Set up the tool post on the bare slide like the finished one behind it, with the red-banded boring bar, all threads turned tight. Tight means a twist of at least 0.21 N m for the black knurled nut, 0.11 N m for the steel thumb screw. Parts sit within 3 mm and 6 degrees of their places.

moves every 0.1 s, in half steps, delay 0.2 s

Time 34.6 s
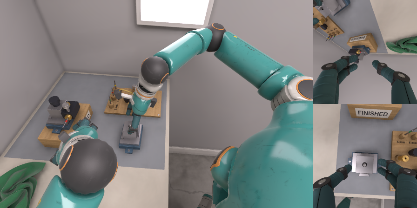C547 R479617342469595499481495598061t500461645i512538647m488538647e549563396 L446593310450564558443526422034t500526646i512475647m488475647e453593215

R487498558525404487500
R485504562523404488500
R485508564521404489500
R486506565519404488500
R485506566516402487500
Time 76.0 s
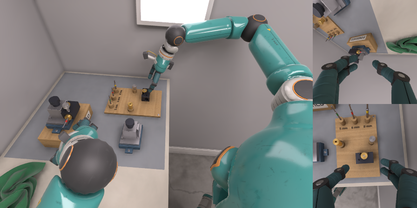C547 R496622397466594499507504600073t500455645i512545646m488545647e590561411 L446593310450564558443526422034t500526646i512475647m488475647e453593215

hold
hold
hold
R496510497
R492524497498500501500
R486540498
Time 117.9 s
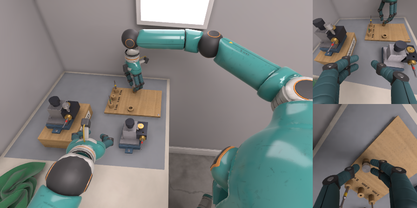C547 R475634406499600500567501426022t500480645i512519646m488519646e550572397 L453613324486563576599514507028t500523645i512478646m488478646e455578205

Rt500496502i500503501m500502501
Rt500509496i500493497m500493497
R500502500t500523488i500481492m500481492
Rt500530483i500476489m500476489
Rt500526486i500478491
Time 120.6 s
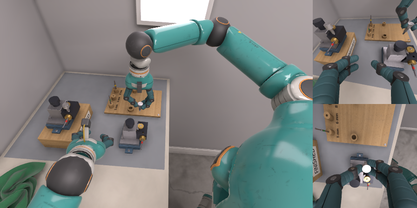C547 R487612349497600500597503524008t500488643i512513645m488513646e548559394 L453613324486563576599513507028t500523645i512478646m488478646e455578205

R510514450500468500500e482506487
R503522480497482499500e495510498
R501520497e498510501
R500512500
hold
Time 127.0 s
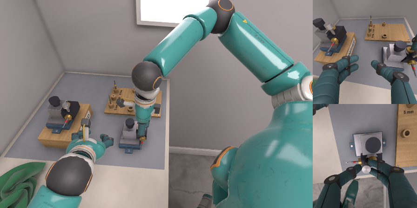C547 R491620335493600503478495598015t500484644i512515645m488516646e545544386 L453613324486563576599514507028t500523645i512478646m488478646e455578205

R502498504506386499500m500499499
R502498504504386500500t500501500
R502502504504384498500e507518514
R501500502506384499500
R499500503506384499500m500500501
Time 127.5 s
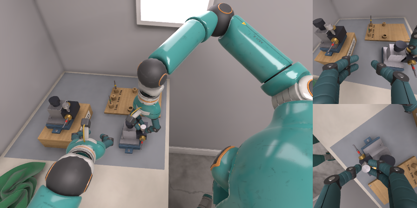C547 R491620336491600499407492537015t500484644i512516645m488515645e547549390 L453613324486563576599514507028t500523645i512478646m488478646e455578205

R499500503504384500500
R499502503504384500500e501516506
R497502504506384499500t500501499
R498500501506384499500
R497500499504386498500
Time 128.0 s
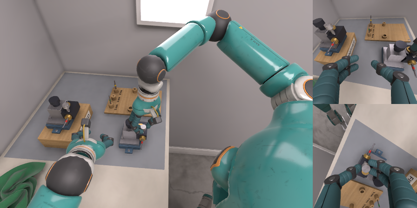C547 R491620337493600495425491435014t500484644i512516645m488516646e547554392 L453613324486563576599514507028t500523645i512478646m488478646e455578205

R497500499504386500500e488514495
R497500499504384500500
R497498499504384500500e486510491
R497500499506384499500
R498502496506384499500e486508489
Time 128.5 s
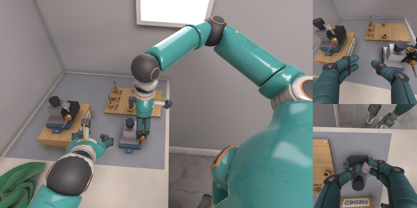C547 R491620337499600494522495403015t500484644i512516645m488516646e545559391 L453613324486563576599513507028t500523645i512478646m488478646e455578205

R498502496504384500500
R498500496504384500500t500502500
R501500497504384500500e492504493
R501498497504384500500
R501500497504384500500
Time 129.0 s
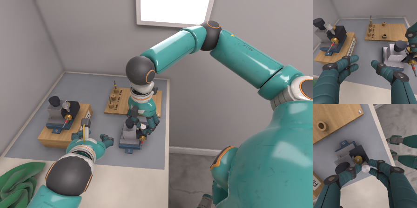C547 R490620336501600500599499485014t500484644i512516645m488516646e542561389 L453613324486563576599514507028t500523645i512478646m488478646e455578205

R503502496504392500500
R502500499504434500500e500498500
R500500500502476499500
R500500500500496500500t500502499
hold
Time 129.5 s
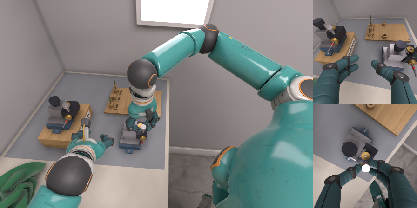C547 R490620336499600504583499555014t500484644i512516645m488516646e541562389 L453613324486563576599513507028t500523645i512478646m488478646e455578205

Rt500498501i500498501m500497500
Rt500497501
Ri500497501
Rt500504499i500498499m500497499
Rt500515494i500490495m500489495
Rt500525487i500482491m500481491
R500498500500508500500t500527484i500479489m500478489
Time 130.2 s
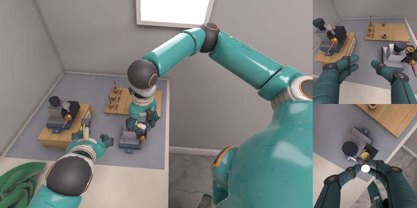C547 R490620336499600503583499556011t500485644i512513646m488513646e541562389 L453613324486563576599514507028t500523645i512478646m488478646e455578205

R500498500498548501500t500527485i500479490
R501498502496592500500
R501498502496612500500m500479490e506488504
R501498502496616500500
R501498502496614500500
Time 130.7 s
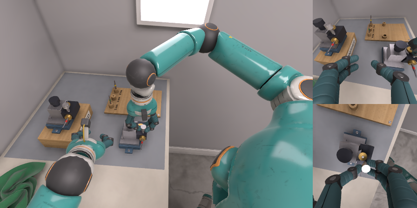C547 R490620336501600500600499491008t500487643i512512645m488511645e541561389 L453613324486563576599513507028t500523645i512478646m488478646e455578205

R502498504496614500500e511490508
R504498503496616500500
R503498501496616502500
R503498501496616502500e513486507
R504498500494616501500
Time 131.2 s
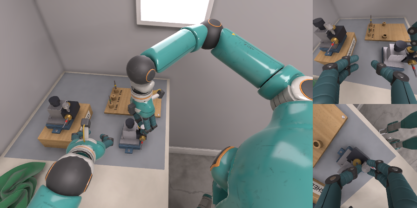C547 R490620336500600496549496413008t500487643i512512645m488511645e544559391 L453613324486563576599513507028t500523645i512478646m488478646e455578205

R504498500494616501500
R504498498496616500500e511482503
R504498498496616500500
R504498498496616500500e505480497
R503498496496614500500
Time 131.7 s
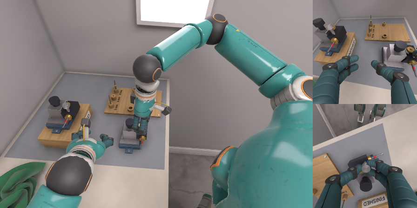C547 R491620337494600494437492423008t500487643i512512645m488511645e547555392 L453613324486563576599514507028t500523645i512478646m488478646e455578205

R503498496494616501500e501480493
R501498497494616501500
R501498497496616500500t500525486i500480491
R500498496496616500500e495476487
R500498496496616500500
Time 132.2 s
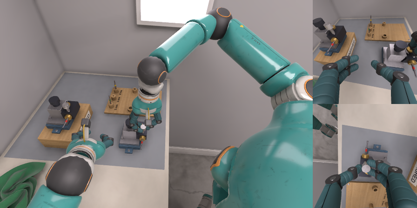C547 R491620336491600498401491510008t500487643i512512645m488512645e547551391 L453613324486563576599513507028t500523645i512478646m488478646e455578205

R498498496494616501500
R498498496495616503500e492482484
R499498498496616500500
R497498499496616500500t500524487m500480490e493476481
R497498499494616501500
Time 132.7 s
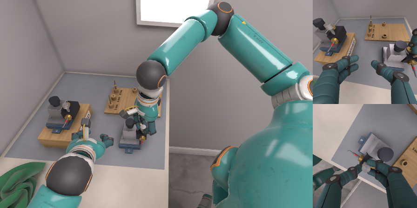C547 R491620335494600503473495596008t500487643i512512645m488512645e545545387 L453613324486563576599514507028t500523645i512478646m488478646e455578205

R497498499496608502500
R497498499498568501500
R500498500
hold
hold
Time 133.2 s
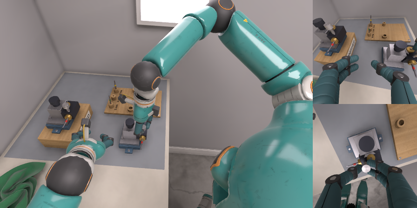C547 R491620335496600505535497594008t500487643i512512645m488512645e544542384 L453613324486563576599513507028t500523645i512478646m488478646e455578205

hold
hold
R500496500
hold
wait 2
Rt500512495i500490496m500490496
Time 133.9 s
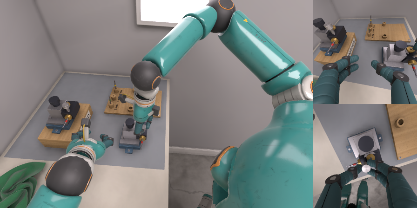C547 R491620335496600505534497594008t500487643i512512645m488512645e544542384 L453613324486563576599514507028t500523645i512478646m488478646e455578205

Rt500499500i500499500m500499500
Rt500499500i500501500m500501500
Rt500498500i500502500m500502500
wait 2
R502500499500474500500
R502500499502428499500i500500499m500500499e505508509
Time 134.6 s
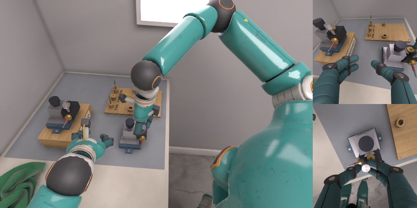C547 R491620335496600505534497594014t500484644i512515646m488515646e544542384 L453613324486563576599514507028t500523645i512478646m488478646e455578205

R503500501504398498500
R503500501506386499500
R503500501506384499500m500499500e507514514
R503500501504386500500m500499500
R502500504504384500500t500501499
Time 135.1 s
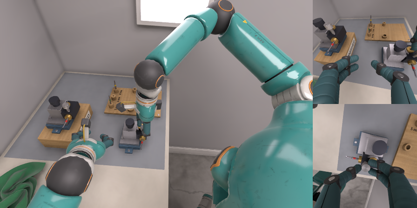C547 R491620335492600503449494585015t500484644i512516645m488515645e546546387 L453613324486563576599513507028t500523645i512478646m488478646e455578205

R502502504504384500500e507520514
R501502502504386500500
R501500502506386499500t500501500i500499500
R499502503506384499500t500502500e502516508
R499500503505382497500t500501500
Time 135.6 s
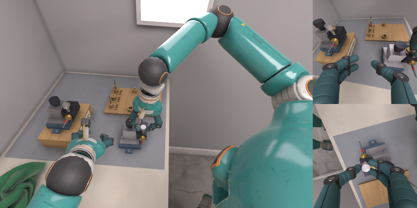C547 R492620336491600497401491495014t500484643i512516645m488515645e548551391 L453613324486563576599514507028t500523645i512478646m488478646e455578205

R498500501504384498500t500501500i500499500
R498500501504384500500e494518501
R498500501504384500500
R498500501506384499500
R497500499504384500500e491510496
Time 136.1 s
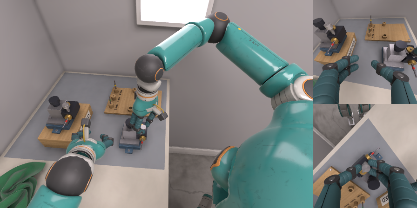C547 R491620337495600494449492414014t500485644i512516645m488515645e547556392 L453613324486563576599513507028t500523645i512478646m488478646e455578205

R497500499504384500500t500502499
R497498499504386500500
R499500498506384499500m500498500
R498500496506384499500e489506492
R498500496504384500500
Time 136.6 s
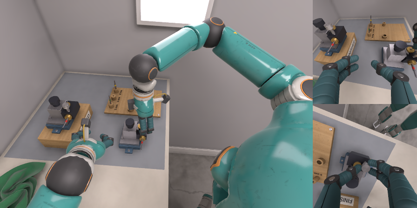C547 R491620337500600495552496415013t500485644i512515645m488515645e544560391 L453613324486563576599514507028t500523645i512478646m488478646e455578205

R500500496504384500500t500503499
R501500497504384500500e493506495
R501500497504384500500
R503500496504384500500
R504500498504412500500m500500499
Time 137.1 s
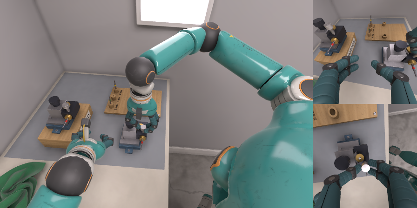C547 R490620336501600501598499518013t500485643i512515645m488514646e541562389 L453613324486563576599514507028t500523645i512478646m488478646e455578205

R500500500503458501500t500503499
R500500500
Rt500503499e503490501
R501500502500500500500
Rt500503499
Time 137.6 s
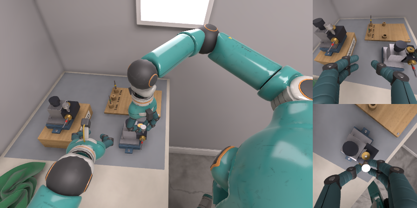C547 R490620335499600503583499555013t500485643i512516646m488514645e541562389 L453613324486563576599513507028t500523645i512478646m488478646e455578205

hold
Rt500496502i500497501m500504502
hold
Ri500502500m500503501
Rt500510496i500494497m500492497
Rt500522490i500485493m500482493
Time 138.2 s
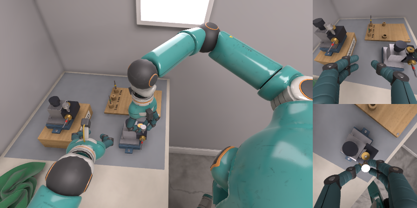C547 R490620336499600503583499555017t500482645i512514647m488517646e541562389 L453613324486563576599514507028t500523645i512478646m488478646e455578205

Rt500530483i500477489m500476489
Rm500480491
Rt500522489i500483493m500485494
R500498500500526500500t500518491i500486494m500488495
R501498502497572499500
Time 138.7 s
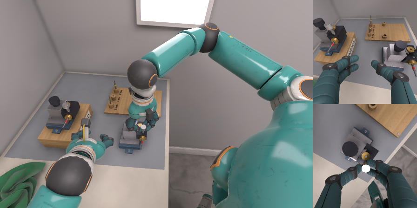C547 R490620336499600503583499555008t500486643i512512645m488512645e541562389 L453613324486563576599514507028t500523645i512478646m488478646e455578205

R501498502496604500500
R501498502494614501500t500520490i500485493m500486494e507492505
R501500502494614501500t500523488i500482492m500484493
R502500504496614500500t500522489i500483493
R504498503496616500500t500523488i500482492e510488506
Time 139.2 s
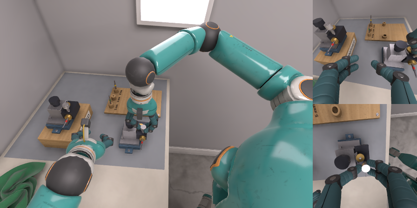C547 R490620336501600498592498460008t500486644i512512645m488512645e542561390 L453613324486563576599514507028t500523645i512478646m488478646e455578205

R504498503496616500500t500525486i500480491m500482492
R503500501496614500500t500527485i500479490m500481491
R503500501496614500500e513486507
R504498500496616500500i500480490
R504500500496616500500
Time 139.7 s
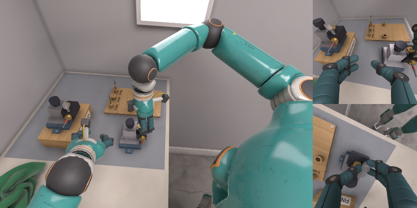C547 R491620337499600494518495402008t500487644i512512645m488512645e545558392 L453613324486563576599514507028t500523645i512478646m488478646e455578205

R504500498496616500500t500525486e511482503
R504498498496616502500
R504498498496614500500
R504500498494616501500e504478495
R501500497496616500500
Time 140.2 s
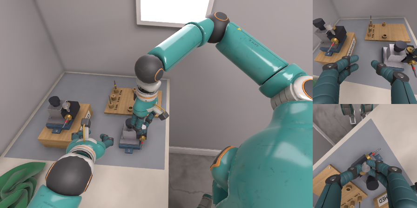C547 R491620336493600495416491447008t500487644i512512645m488512645e547554392 L453613324486563576599513507028t500523645i512478646m488478646e455578205

R501498497496616500500
R501498497496616500500
R501498497496614500500e494476485
R499498498494616501500m500482492
R498498496495616503500
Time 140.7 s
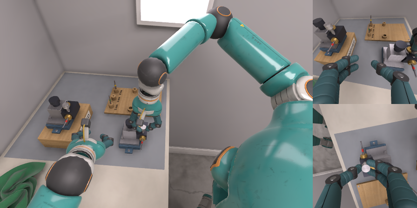C547 R491620336491600500414492550008t500487644i512512645m488512645e547549390 L453613324486563576599514507028t500523645i512478646m488478646e455578205

R498498496496616500500
R499498498496616500500e491480482
R497498499496616500500t500522489i500482492m500484493
R497498499494616501500t500523488i500481491m500483492e494480483
R499498498496588502500t500520490i500484493m500485494
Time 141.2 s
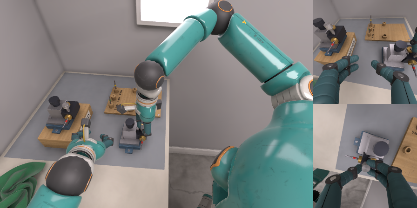C547 R491620335495600504494495600008t500487644i512512645m488512645e544544385 L453613324486563576599513507028t500523645i512478646m488478646e455578205

R500498500498542501500m500486494
Rt500516493i500487494m500489496
R500498500500502500500
hold
hold
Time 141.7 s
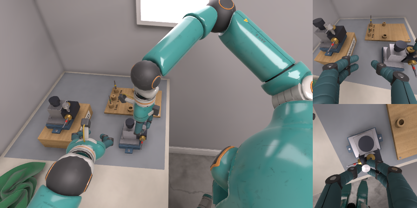C547 R491620336496600504534497594009t500486644i512512645m488512645e544542384 L453613324486563576599514507028t500523645i512478646m488478646e455578205

Rt500508497i500493498m500494498
Rt500500499i500499500m500499500
Rt500498500i500501500m500501500
Rt500498500i500502500m500503500
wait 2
R502500499500474500500
R502502499503428501500i500501499
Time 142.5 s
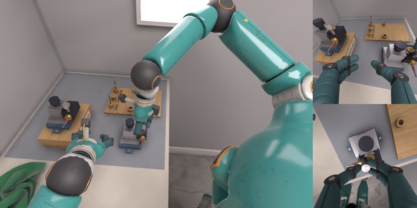C547 R491620335496600504532497595015t500483644i512515646m488516646e544542384 L453613324486563576599514507028t500523645i512478646m488478646e455578205

R504502500504398500500i500500499
R503500501506388499500e506512512
R503500501506388499500
R503500501504388500500
R502500504504388498500e507518514
